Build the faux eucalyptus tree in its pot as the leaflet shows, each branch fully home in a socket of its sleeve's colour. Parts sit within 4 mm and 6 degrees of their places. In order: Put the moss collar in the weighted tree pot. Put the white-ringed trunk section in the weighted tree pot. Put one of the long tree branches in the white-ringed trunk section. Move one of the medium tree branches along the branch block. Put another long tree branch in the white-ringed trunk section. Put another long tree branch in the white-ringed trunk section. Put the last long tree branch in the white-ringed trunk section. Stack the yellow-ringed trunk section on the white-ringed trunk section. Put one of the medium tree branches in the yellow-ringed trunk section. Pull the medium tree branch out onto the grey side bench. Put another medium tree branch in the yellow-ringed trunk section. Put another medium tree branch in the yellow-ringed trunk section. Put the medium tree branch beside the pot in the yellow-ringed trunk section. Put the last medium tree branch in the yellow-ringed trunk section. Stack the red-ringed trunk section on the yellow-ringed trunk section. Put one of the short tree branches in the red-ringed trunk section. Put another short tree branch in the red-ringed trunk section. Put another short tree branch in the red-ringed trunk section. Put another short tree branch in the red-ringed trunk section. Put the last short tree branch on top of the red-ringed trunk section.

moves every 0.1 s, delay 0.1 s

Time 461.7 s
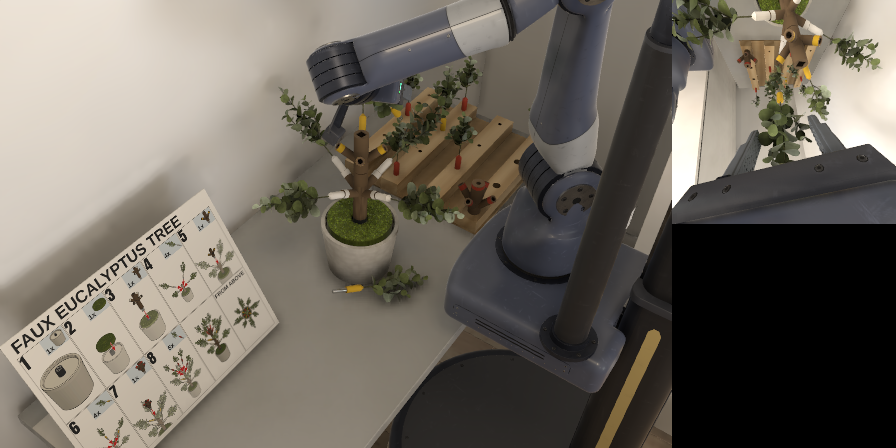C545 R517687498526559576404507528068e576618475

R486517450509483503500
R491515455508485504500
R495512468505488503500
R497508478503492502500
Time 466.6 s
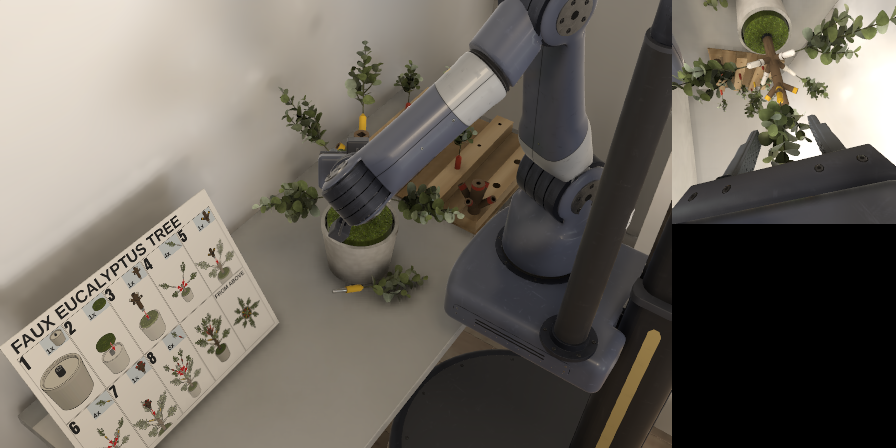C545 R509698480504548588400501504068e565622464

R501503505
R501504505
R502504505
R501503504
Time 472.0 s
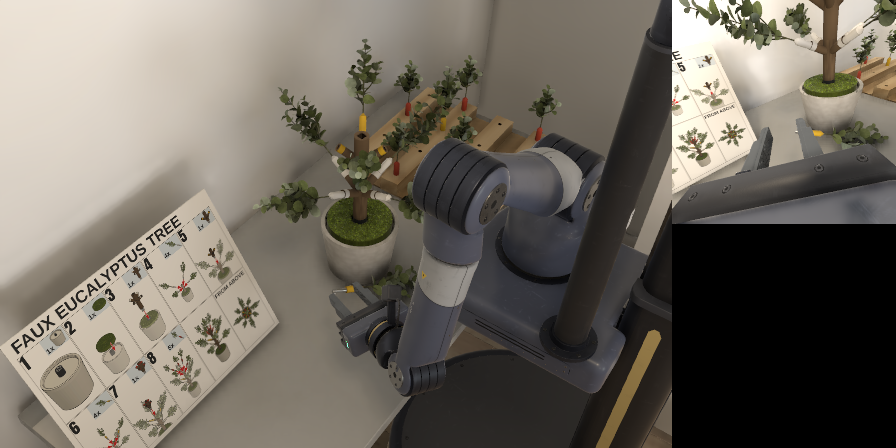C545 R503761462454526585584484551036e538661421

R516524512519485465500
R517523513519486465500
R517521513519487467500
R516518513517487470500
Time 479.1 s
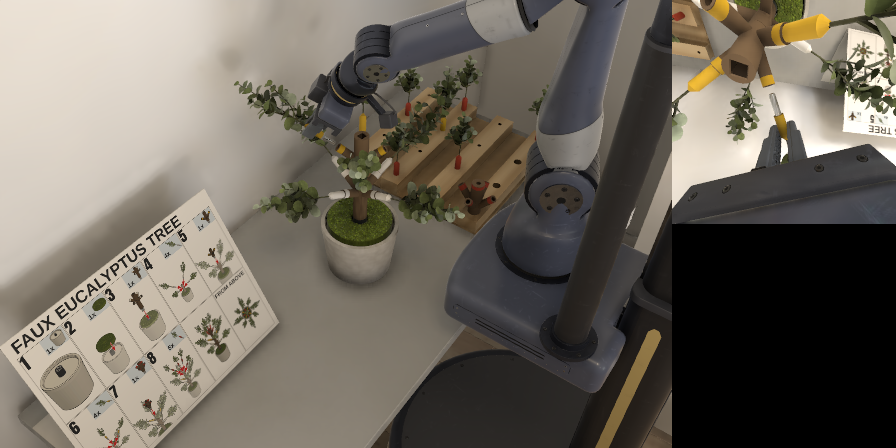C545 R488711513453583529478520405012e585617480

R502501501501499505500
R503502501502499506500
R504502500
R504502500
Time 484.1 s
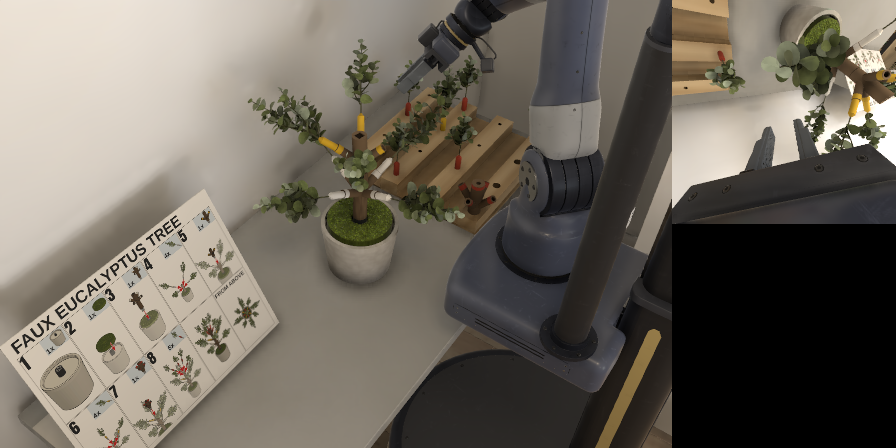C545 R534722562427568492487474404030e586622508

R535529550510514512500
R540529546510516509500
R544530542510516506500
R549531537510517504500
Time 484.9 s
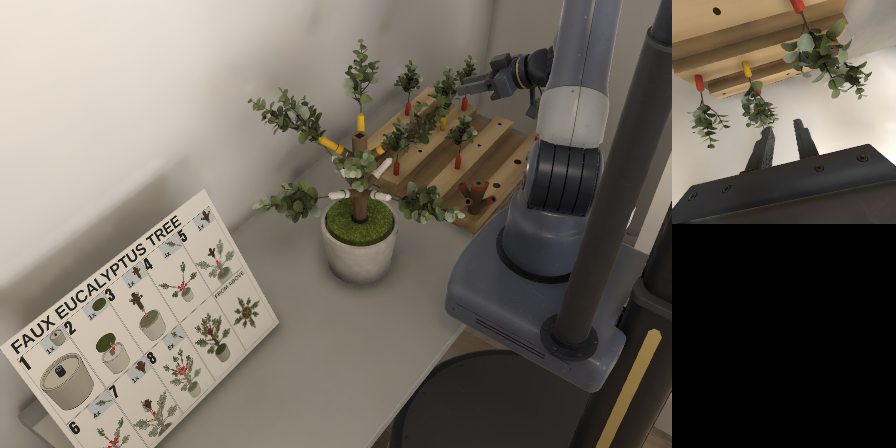C545 R571749595425550543448496415030e607642539

R509547519503507498500
R494546515502504499500
R486545511
R485535507500500499500
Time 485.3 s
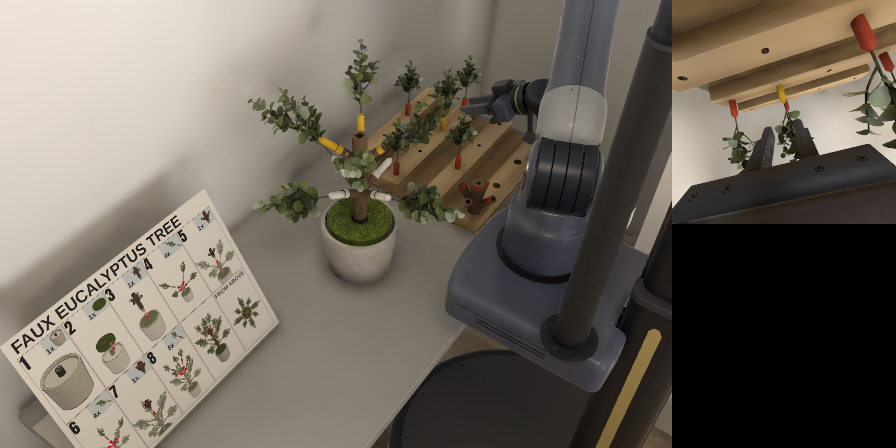C545 R571769602429549550442499418030e609659553

R489523503
R494512500
R497505499
hold
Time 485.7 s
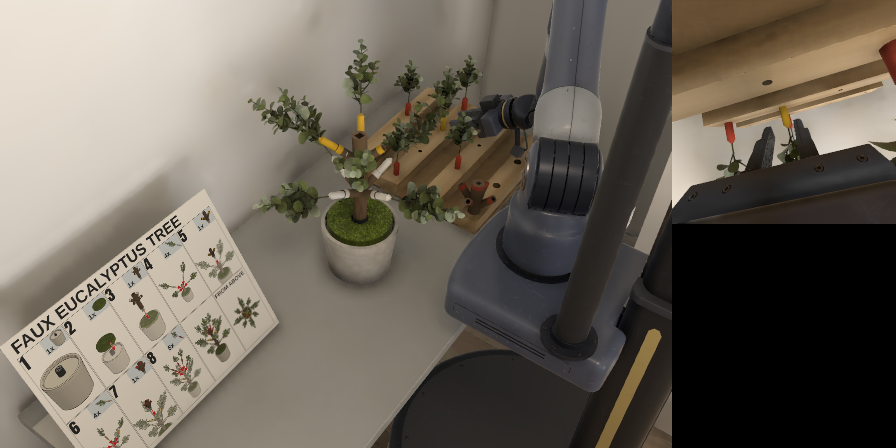C545 R568776603429549550443500418030e607664557

R499500499
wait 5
R499499499
R499499498
hold
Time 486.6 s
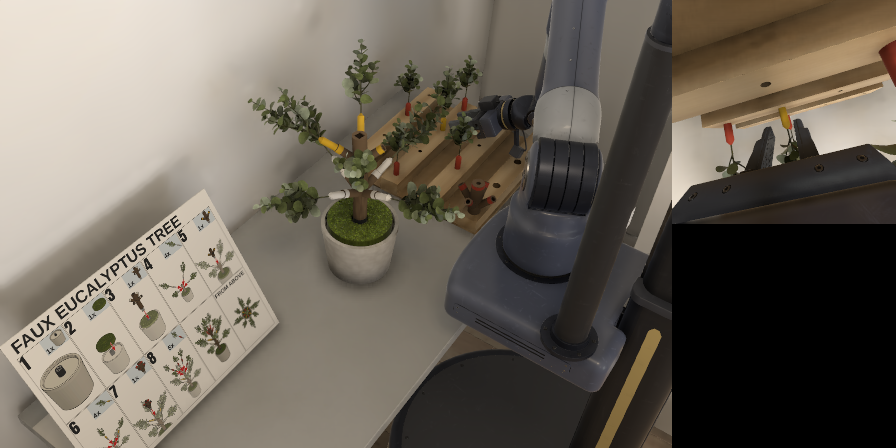C545 R568776603429550550443500418030e606664557

hold
hold
R497501501
R494503504
R489506507500501499500
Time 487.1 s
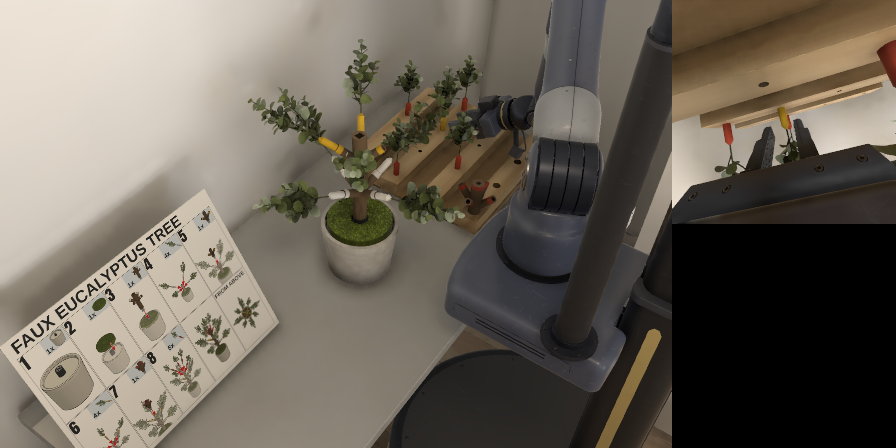C545 R567776603429550550443500418030e606665557

R486508509
R486508508
R489507506
R493503504
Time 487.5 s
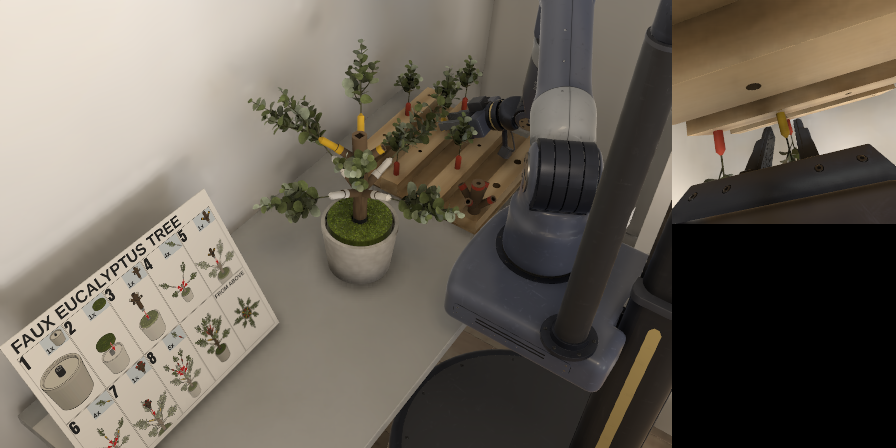C545 R561780607430550550442500418030e600668560

R497501502500500499470
R499500500
hold
hold
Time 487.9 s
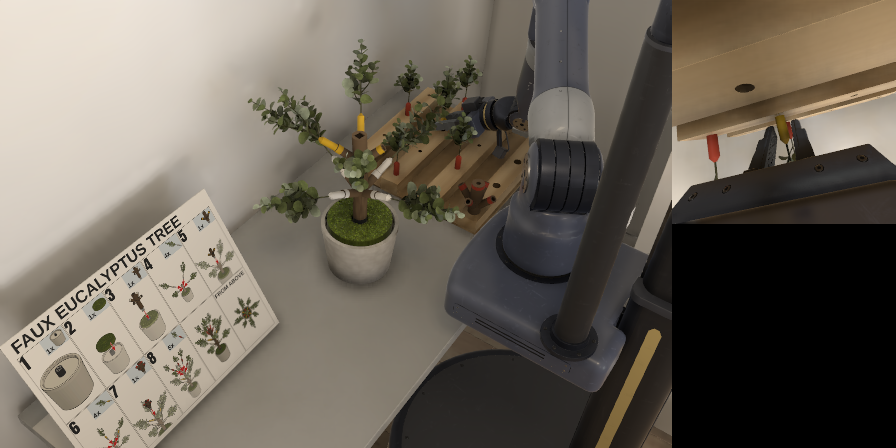C545 R560781608430551550442501419014e599669560

hold
hold
hold
R500495499
R500490499
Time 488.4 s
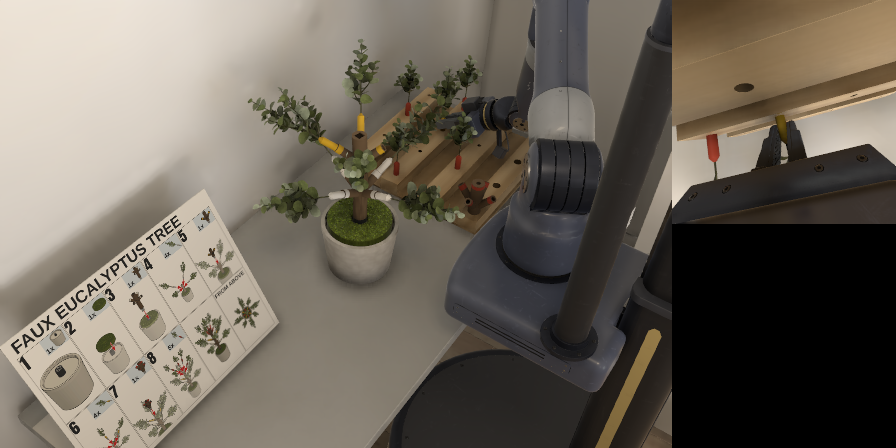C545 R560781608430551550442501419011e599669560

R500482499
R499475500500500501500
R495462499496499507500
R490451497490498513500
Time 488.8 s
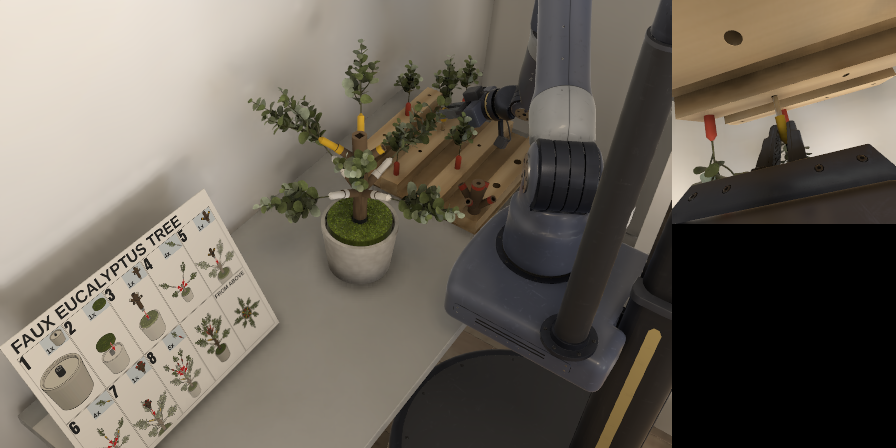C545 R559772608429550550442499419011e599662557

R487441491483497517500
R486436484477496519500
R488437475470495517500
R489440468464494513500
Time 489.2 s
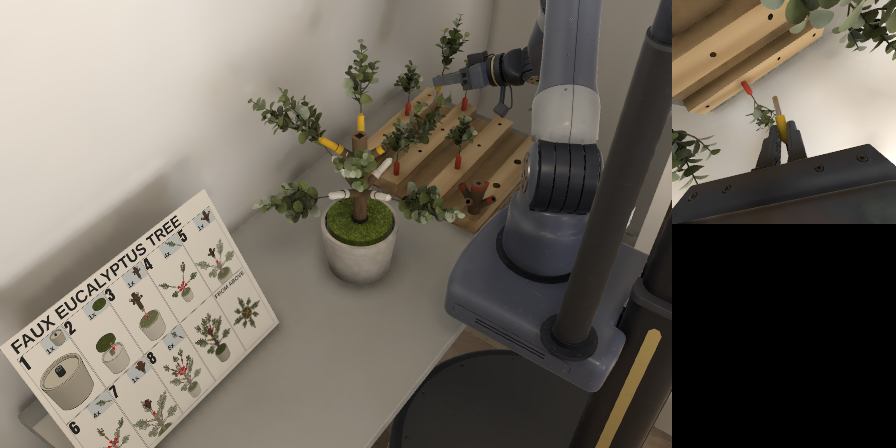C545 R554746603416542534450462422011e599648547

R490447461461494506500
R489454457459495500500
R487461454458498494500
R485467454458500488500
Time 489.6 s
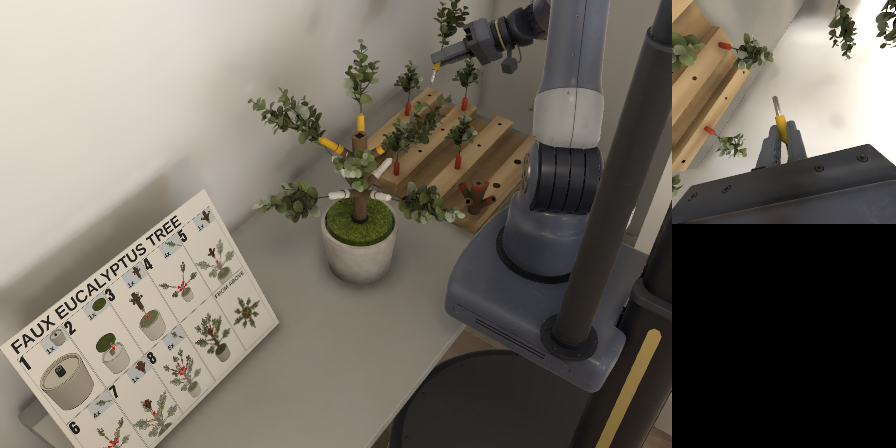C545 R549723584413549498455419462011e595632528

R483473454461503483500
R480476453463506479500
R476478451465509476500
R473481450469512473500
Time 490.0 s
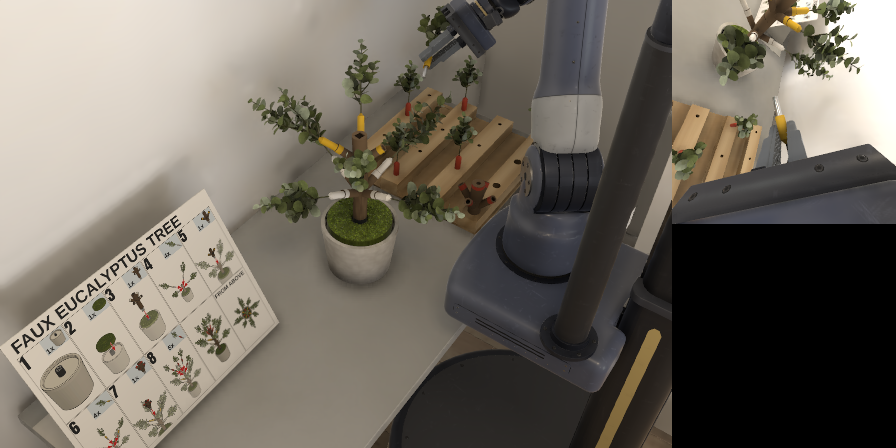C545 R540712564429565474431429512011e588623512

R472482447473515471500
R473483445476519469500
R477483443480523468500
R481483443484526468500
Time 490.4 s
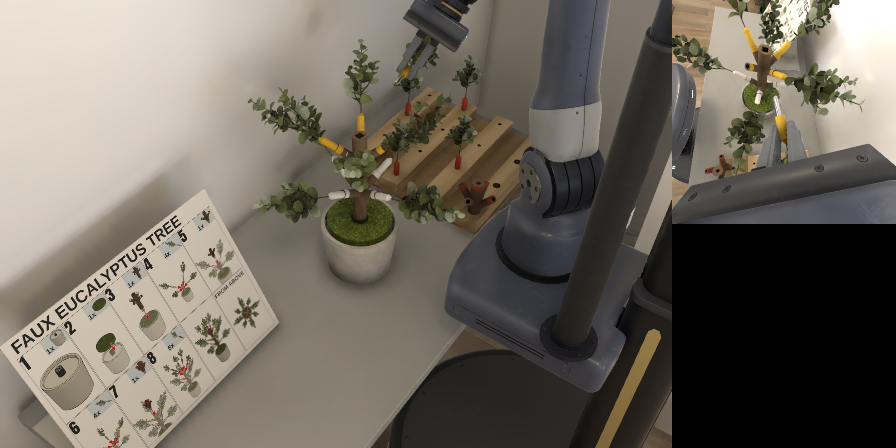C545 R530706544450579464418470548011e584619498

R487483446489528471500
R492485449493530473500
R498490455496532474500
R503496461498534474500
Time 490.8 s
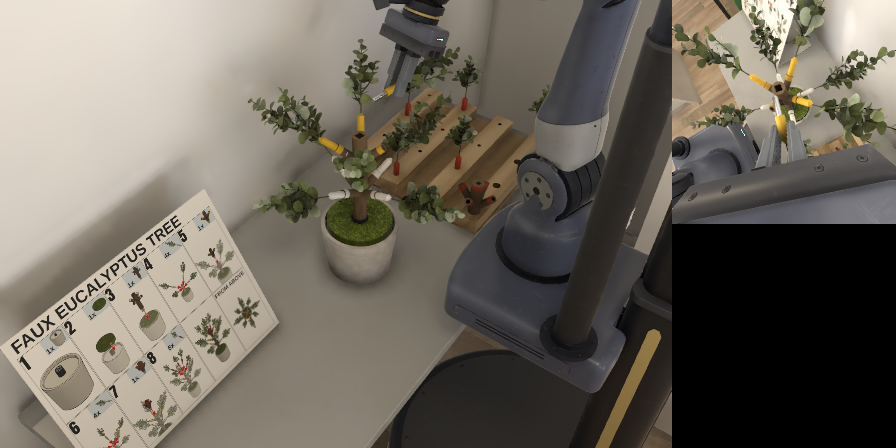C545 R525699518475592470448513585011e592617477

R507507472499533474500
R510516481499532474500
R511523490500528474500
R512524495501523475500
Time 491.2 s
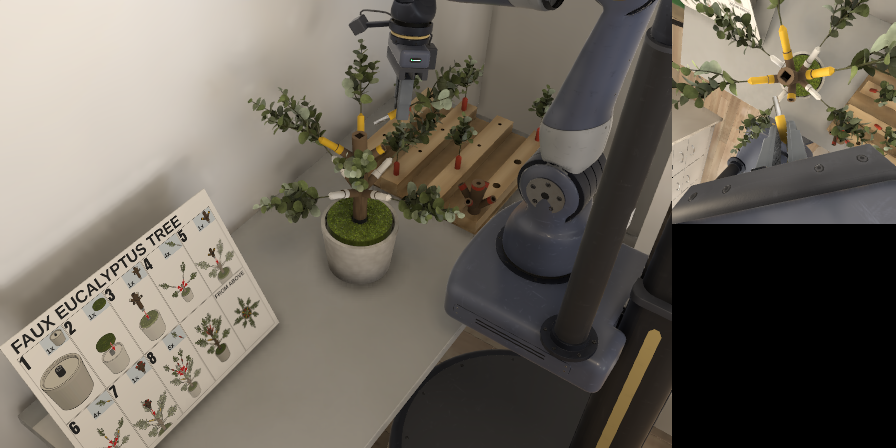C545 R528703509496597476494524597011e594617476

R510520498502517480500
R507513499502511487500
R505507499501507493500
R503503500501503497500
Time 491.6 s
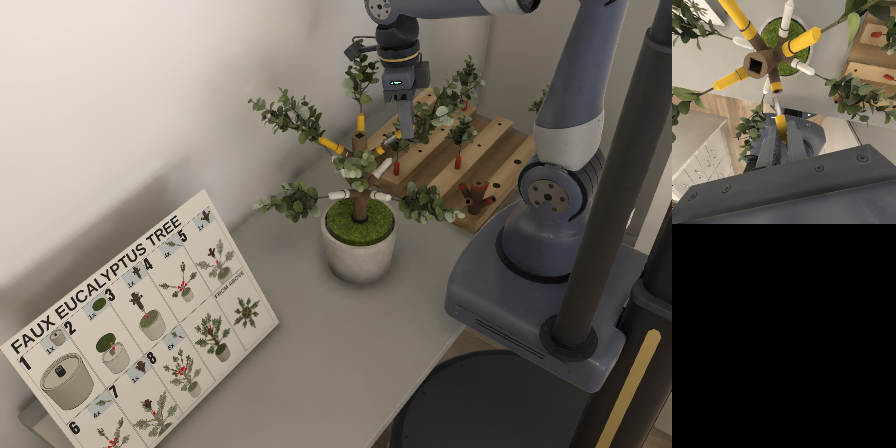C545 R531711508516596477523520595011e585617482

R501501501500501499500
hold
R500500500500500500500
hold
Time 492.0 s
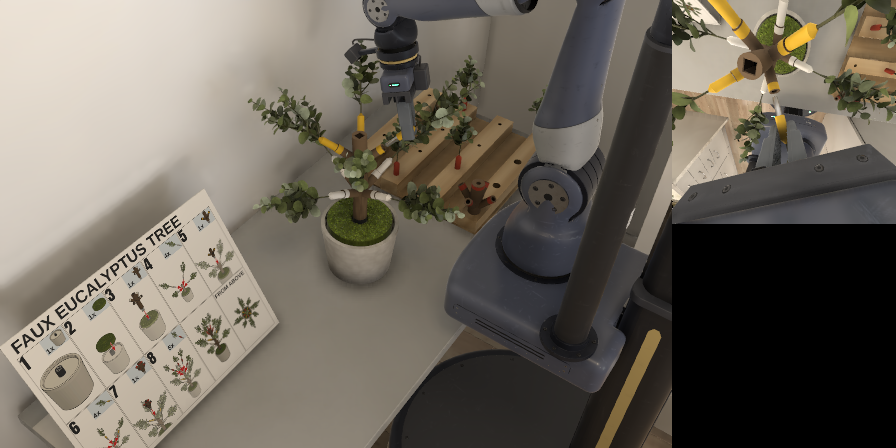C545 R531712509517596476524519595011e585617482

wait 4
R501500501
hold
R501500501
hold
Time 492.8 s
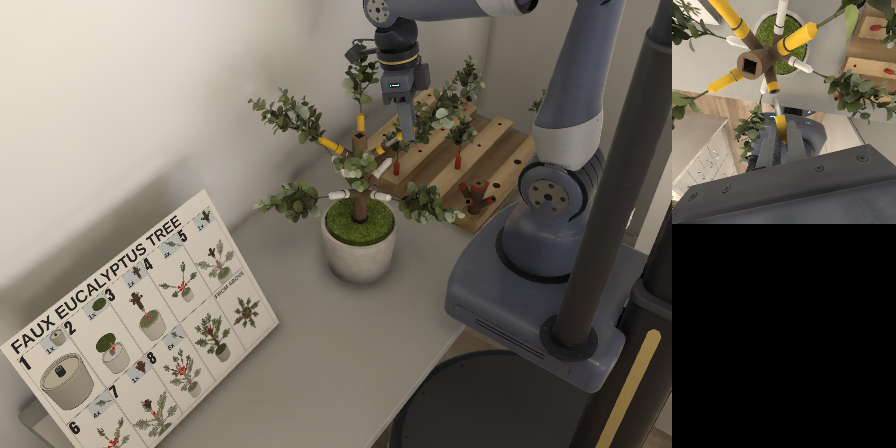C545 R532712509517596477524519595011e585617482

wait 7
R501500501
R501502501
R500503501
R498503500
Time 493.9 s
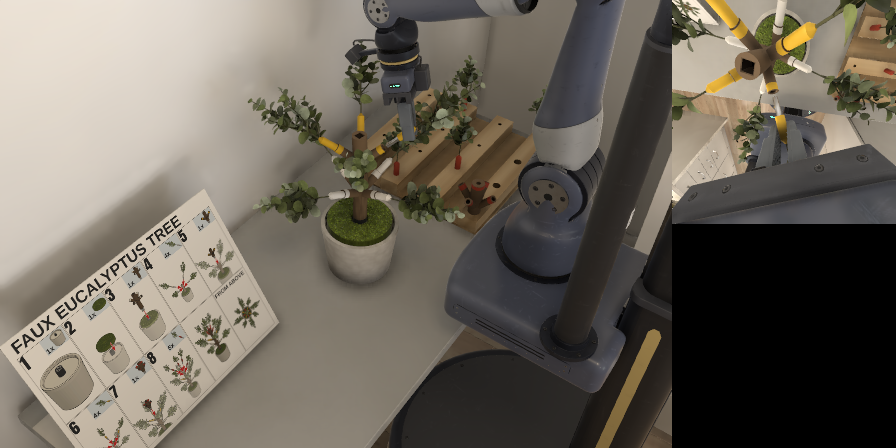C545 R532713509517596477524519595011e585617482

R497502500
R497502501
R498502501
R498502500
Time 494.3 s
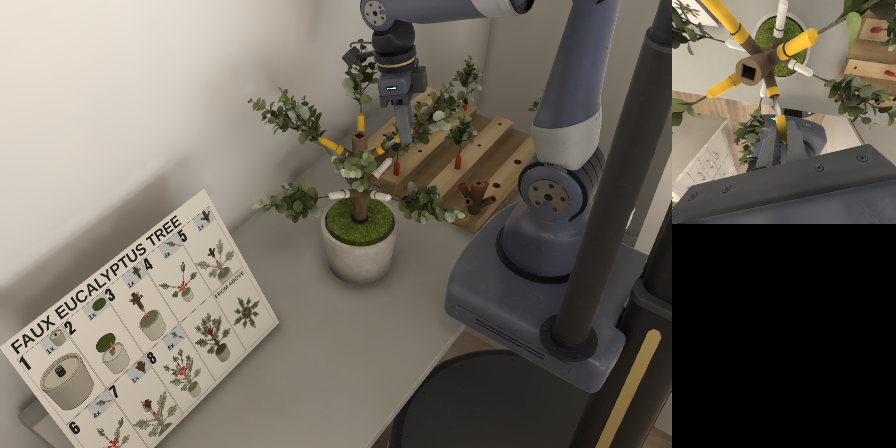C545 R530714509517596477524519595011e583617483

R497503500
R497503500
R497503500
R496504501
